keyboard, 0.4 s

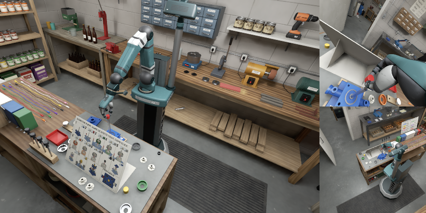R -262 733 815, 8 99 -7, -65 0 -76, 7, tips 15 32 124, 16 63 125, 7 45 63. Base. Camera 1008, 6 61 79, 100 -9 0

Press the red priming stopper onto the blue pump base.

> d54 f67 s16 q7 x7
